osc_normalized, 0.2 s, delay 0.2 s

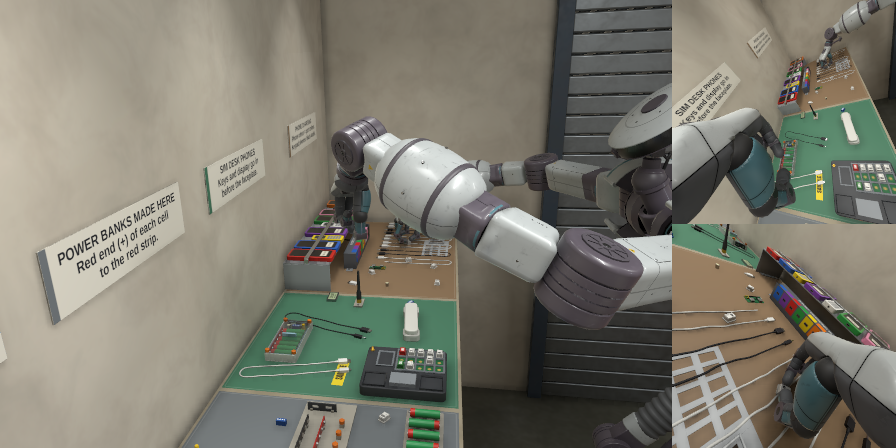R 758 -741 10, 0 0 -100, 86 52 0, 0, tips 24 43 133, 27 71 135, 9 54 83. L 800 247 383, 0 0 -100, -50 87 0, 10, tips 24 -37 133, 26 -80 136, 9 -55 93. Base. Camera 599 1330 773, 20 -93 -31, -98 -20 -4

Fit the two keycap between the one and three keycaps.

[-0.012, 0.193, 0.112, 0.000, 0.000, 0.000, 0.99, 0.000, 0.000, 0.000, 0.000, 0.000, 0.000, 0.000, 0.001, -0.006, 0.000, 0.000, 0.000, 0.000, 0.000, 0.000, 0.83, 0.000, 0.000, 0.000, 0.000, 0.000, 0.000, 0.000, 0.000, 0.000, 0.000, 0.000, 0.000]
